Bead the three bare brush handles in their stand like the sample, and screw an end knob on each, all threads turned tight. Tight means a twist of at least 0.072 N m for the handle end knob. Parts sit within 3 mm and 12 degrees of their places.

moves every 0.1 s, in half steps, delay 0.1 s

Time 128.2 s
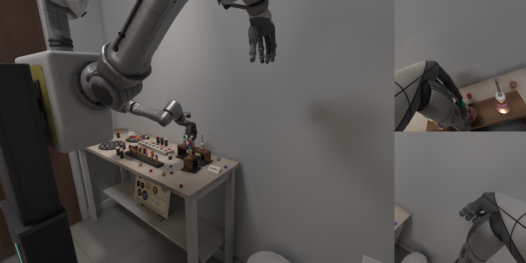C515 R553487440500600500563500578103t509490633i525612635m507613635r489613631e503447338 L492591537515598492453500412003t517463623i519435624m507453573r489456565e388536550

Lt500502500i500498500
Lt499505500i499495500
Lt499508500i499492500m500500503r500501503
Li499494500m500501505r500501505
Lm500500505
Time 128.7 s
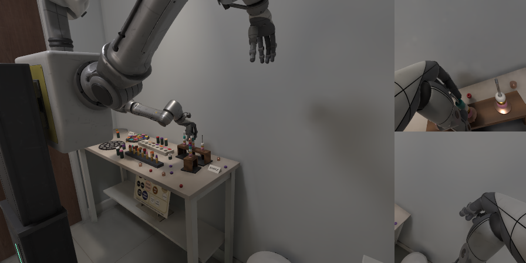C515 R553487440500600500563500578103t509490633i525612635m507613635r489613631e503447338 L492591537515598492453500412013t516470623i518428624m507453575r489456567e388537550

Lm500500504r500500503
L496496501
Lr500500501
hold
hold
L497466500t501496500i501504500
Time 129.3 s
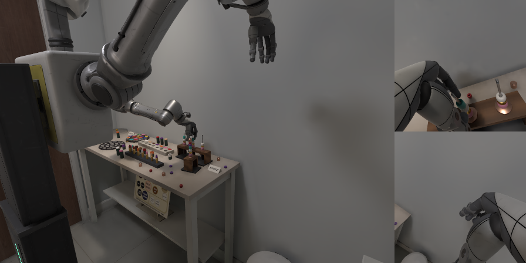C515 R553487440500600500563500578103t509490633i525612635m507613635r489613631e503447338 L492591537515598492453500412016t516472623i517427624m507453580r489457571e388536551

L496436501t500496499i500503499
L484420505500492500500t500498500i500501500e499458516
L468426514501484502500t500499500i500501500e493458518
L442454529501474504500t500496499i500504499m500500499r500500499e475478517
L420484541501466504500t500499500i500501500m499500500r500500501e459494516
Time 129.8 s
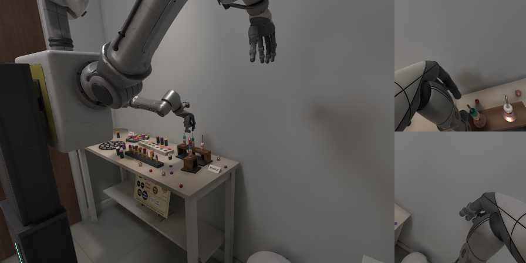C515 R553487440500600500563500578103t509490633i525612635m507613635r489613631e502447338 L489577538516599493458500409012t516469622i518429624m507453580r489457571e387529554

L410506546501464504500
L408514548501464504500r500500501
L410520546501462504500m500500501
L411522545500462507500e452512506
L413524544500462507500e451510505
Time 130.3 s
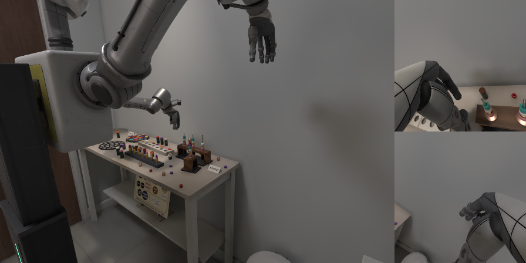C515 R553487440500600500563500578103t509490633i525612635m507613635r489613631e503447338 L467577550514599498488500401010t517468622i518430624m506453580r489457572e373531557

L411526545499462506500i500501500e450512503
L411528545499462506500e450508503
L411528545499464506500e453486508
L414528546499464506500e453484508
L414528546499464506500e454496502
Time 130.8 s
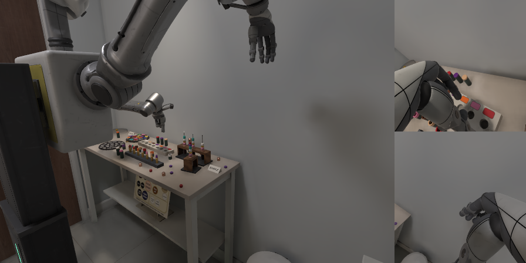C515 R553487440500600500563500578103t509490633i525612635m507613635r489613631e503447338 L444584562510600502522499403010t517468622i518430624m507453580r489457572e359532559

L416530544499462506500e453506498
L416530544499462506500
L416530544498464504500
L416532544498464504500
L416532544498464504500e460504493
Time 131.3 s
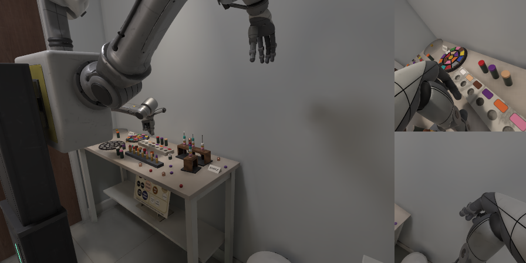C515 R553487440500600500563500578103t509490633i525612635m507613635r489613631e503447338 L422592575505600503554499416010t517468622i518430624m507453580r489457572e346532558

L416534544496464505500e462500494
L417534543498464504500e464502492
L417534543498464504500
L417536543497472502500
L419538542498480501500
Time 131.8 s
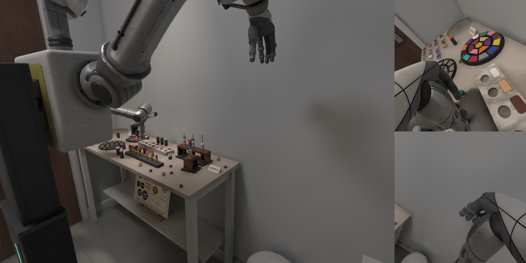C515 R553487440500600500563500578103t509490633i525612635m507613635r489613631e503447338 L400602587501600501579500438010t517468622i518430624m507453580r489457572e334533556

L431540535500490500500
L448534527
L471520515
hold
hold
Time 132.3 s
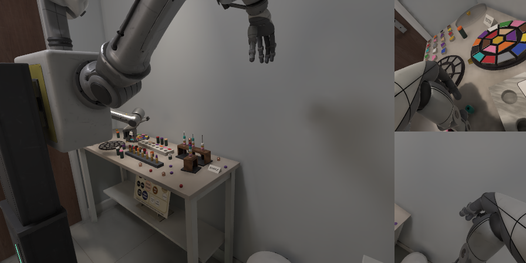C515 R553486440500600500563500578103t509490633i525612635m507613635r489613631e503447338 L384611595501600499584499446010t517468622i518430624m507453580r489457572e326534553

hold
hold
hold
hold
L500500497
hold
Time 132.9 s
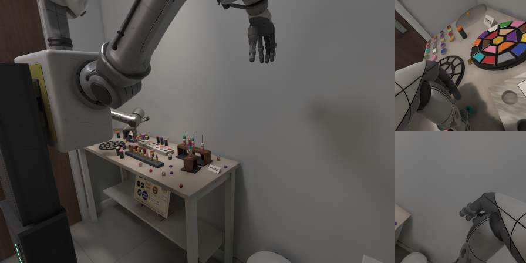C515 R553487440500600500563500578103t509490633i525612635m507613635r489613631e503447338 L384611595501600500584499446010t517468622i518430624m507453580r489457572e326534553

hold
hold
L497518500e508504501
L497538500
L499544498
L499540498
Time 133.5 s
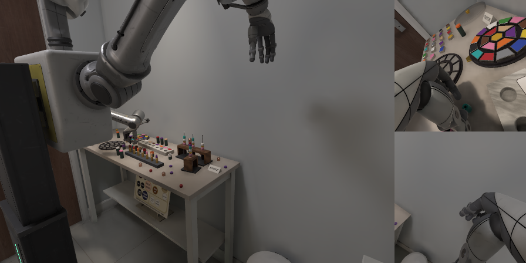C515 R553487440500600500563500578103t509490633i525612635m507613635r489613631e503447338 L384615595500600500584499446010t517468622i518430624m507453580r489457572e327536553

L496524498
hold
hold
Lt500498500
Lt501495500i500504501
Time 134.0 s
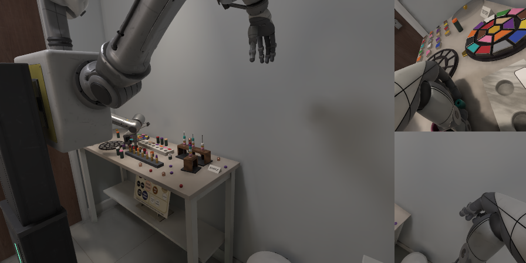C515 R553487440500600500563500578103t509490633i525612635m507613635r489613631e503447338 L384620595501600500584500446010t517468622i518431623m507453580r489457572e328539552

hold
Lt501495500
L500504497t501495500i501504501
Lt500499500i500499501
Lt500498499i500502499m500500499r500500499
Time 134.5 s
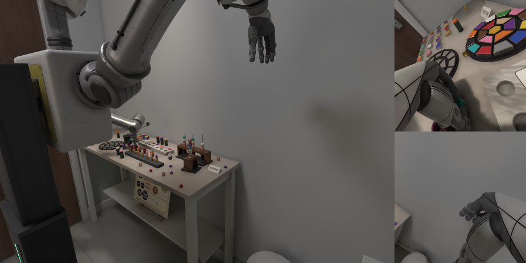C515 R553487440500600500563500578103t509490633i525612635m507613635r489613631e503447338 L384620595500600500584500446002t518462623i519434623m507453580r489457572e328539552

Lt500496498i500504498m500500496r500500497
hold
L500502497t500496499m500500496r500500497
L500500497m500500497r500500497
Lt500497499m500500497r500500497
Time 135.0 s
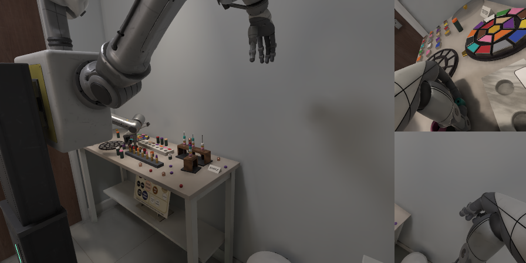C515 R553487440500600500563500578103t509490633i525612635m507613635r489613631e503447338 L384620595500600500584500446001t518461622i519434622m507453576r489457568e328539552

Lt500497499m500500497r500500497
L499500498
Lt500497499m500500497r500499497
L499498498
L499486498
L499474498t500497499m500499499r500499499
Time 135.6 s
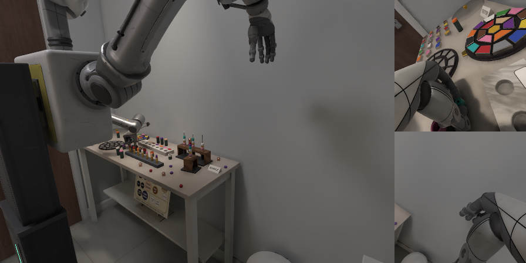C515 R553487440500600500563500578103t509490633i525612635m507613635r489613631e503447338 L384620595501600500584500446002t518461622i519434622m507453571r489456563e328539552

L499468498
L500466497
L508464494500504500500
L520462487500510500500e508480511
L547458472500522500500
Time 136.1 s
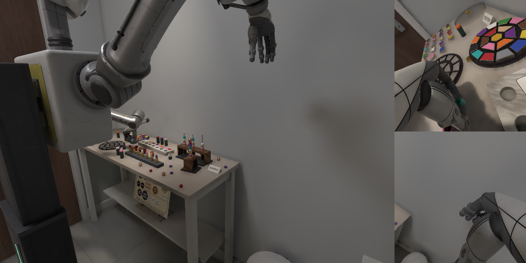C515 R553486440500600500563500578103t509490633i525612635m507613635r489613631e503447338 L385613595501600500583499445002t518461622i519434623m507452570r489455562e326535553

L568452458500530500500
L581454451500534500500
L584456448500534500500
L584460448500534500500e553496513
L585462450500534500500e557490515
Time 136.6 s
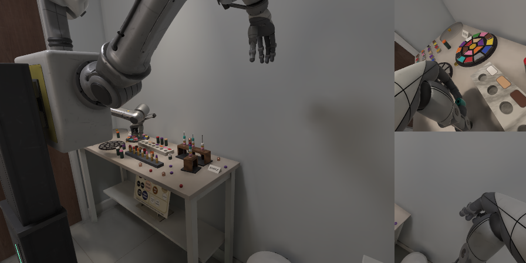C515 R553487440500600500563500578103t509490633i525612635m507613635r489613631e503447338 L403601584500600500566500425002t518461622i519434623m507452570r489455562e333533556

L585462450500534500500
L586464447498534501500
L587466449499534498500e567482512
L587466449499534498500e569464515
L585466450500534500500e570470509
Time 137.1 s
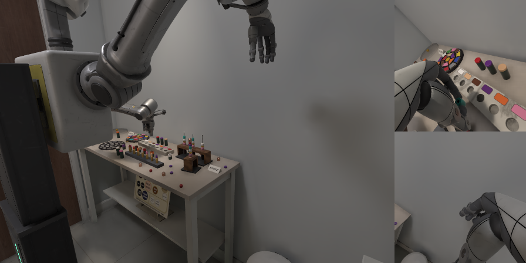C515 R553487440500600500563500578103t509490633i525612635m507613635r489613631e503447338 L426592571500600500539500408002t518461622i519434623m507452570r489455562e349531559

L586466447500536500500e570486502
L586468447499534498500e569490498
L586470447499534498500e568488496
L587470449499534498500e570490492
L587472449499534498500e568488491
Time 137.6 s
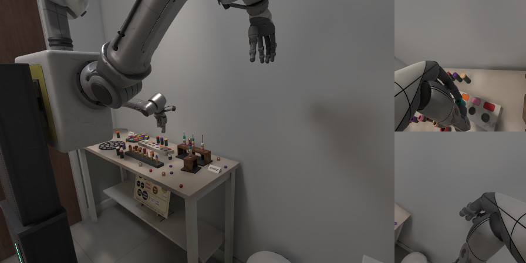C515 R553487440500600500563500578103t509490633i525612635m507613635r489613631e503447338 L450583557500600500508500400002t518461622i519434623m507452570r489455562e368525560

L587472449499534498500e573484487
L587472446499536498500e569484485
L588474448500536497500e571482481
L588476448500534497500
L587480449499534498500
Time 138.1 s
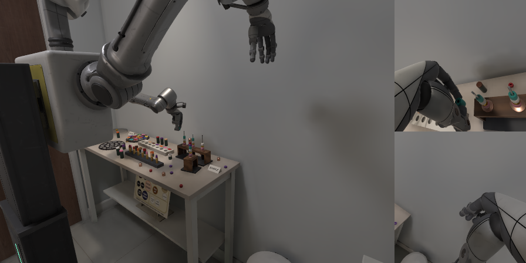C515 R553487440500600500563500578103t509490633i525612635m507613635r489613631e503447338 L474577543500600500476500403002t518461622i519434623m507452570r489455562e387521556

L588484448499532498500
L588488448500526497500e573488464
L586496447500516497500e576492457
L568512458
L548524471
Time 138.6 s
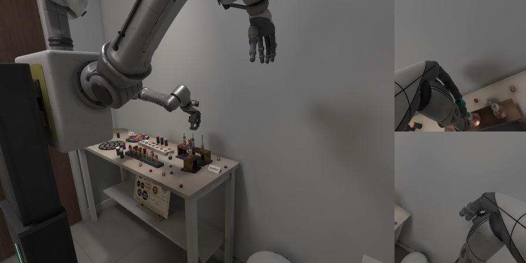C515 R553487440500600500563500578103t509490633i525612635m507613635r489613631e503447338 L498573529499600500453500412002t518461622i519434623m507452570r489455562e406517547

L522518486
L505506496
L496500501
hold
hold
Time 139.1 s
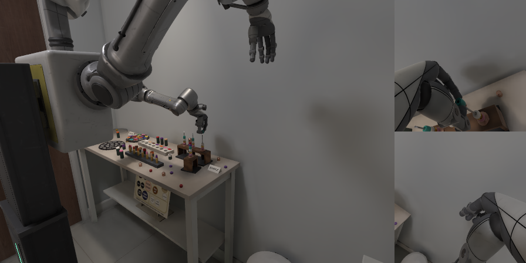C515 R553487440500600500563500578103t509490633i525612635m507613635r489613631e502447338 L505577525500600500452500412002t518461622i519434623m507452570r489455562e412520542

hold
L497504500
L496512501
L494516502
L496520501t500497499i501504499
